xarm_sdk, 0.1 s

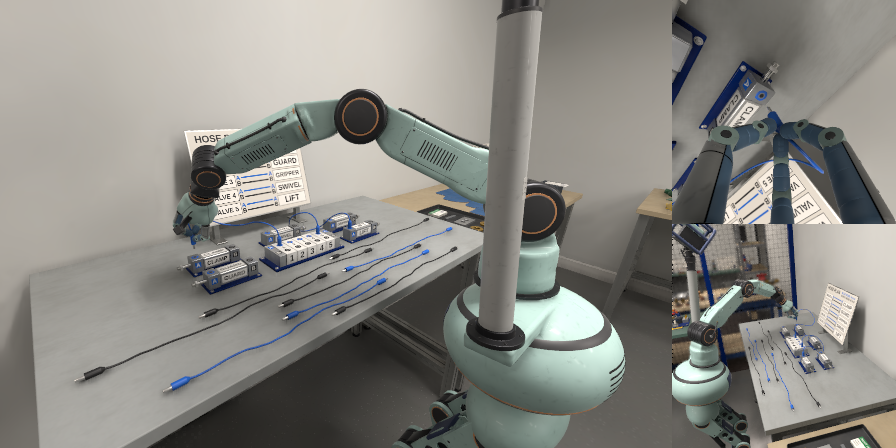R 621 456 971, 60 4 -80, 78 20 59, 6, tips 0 -19 147, 7 0 142, -7 0 142. Base. Camera -249 714 1321, 69 -63 -36, -66 -75 3
arm.set_servo_cartesian([621.0, 455.6, 970.7, 143.5, 5.1, 100.5])
arm.set_gripper_position(33)
arm.move_thumb(0.0, -18.7, 146.9)
arm.move_index(6.8, -0.1, 141.9)
arm.move_middle(-6.8, -0.4, 141.7)
base.move(0.0, 0.0, 0.0)

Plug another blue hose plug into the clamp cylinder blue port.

arm.set_servo_cartesian([622.3, 454.0, 960.7, 143.3, 5.4, 100.6])
arm.set_gripper_position(13)
arm.move_thumb(0.0, -18.5, 146.5)
arm.move_index(-5.0, -2.6, 135.0)
arm.move_middle(3.7, -2.4, 135.8)
base.move(-0.1, 0.1, 0.0)
